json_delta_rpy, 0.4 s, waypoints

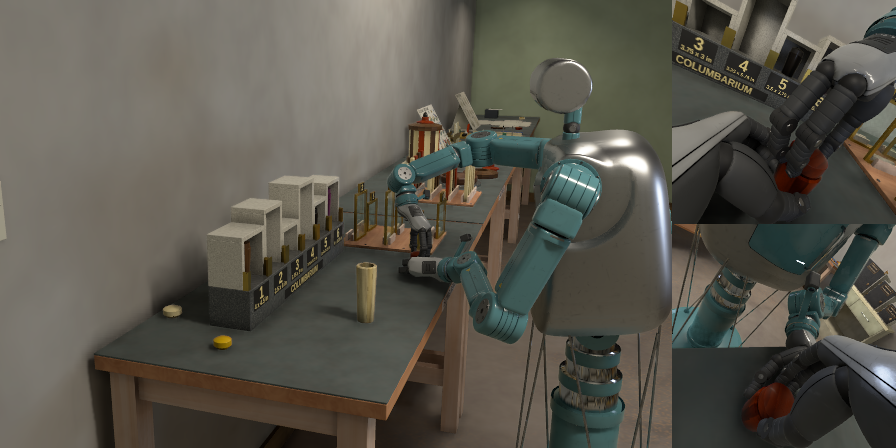R 470 -152 48, 1 0 -100, -62 79 0, 39, tips 15 19 125, 21 73 126, 4 73 126. L 470 -145 12, 32 -87 -37, -94 -34 -2, 36, tips 15 -20 124, 22 -72 125, 4 -70 125. Base. Camera 89 1712 612, 31 -92 -25, -95 -32 1

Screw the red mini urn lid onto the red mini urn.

{"right": {"position": {"x": 0.1, "y": 0.0, "z": -0.1}, "rotation": {"roll": -0.1, "pitch": 0.0, "yaw": -12.3}, "grip": 0.22, "thumb": {"thumb_x": 2.0, "thumb_y": 26.4, "thumb_z": -7.0}, "index": {"index_x": -0.6, "index_y": -16.9, "index_z": -4.6}, "middle": {"middle_x": -0.1, "middle_y": -8.0, "middle_z": -2.8}}, "left": {"position": {"x": -0.2, "y": 0.1, "z": 0.2}, "rotation": {"roll": 0.0, "pitch": -0.1, "yaw": 0.0}, "grip": 0.22, "thumb": {"thumb_x": 1.8, "thumb_y": -23.0, "thumb_z": -5.9}, "index": {"index_x": -0.7, "index_y": 16.6, "index_z": -4.1}, "middle": {"middle_x": 0.2, "middle_y": 8.6, "middle_z": -3.1}}, "base": {"forward": 0.0, "left": -0.2, "turn_left": 0.0}}
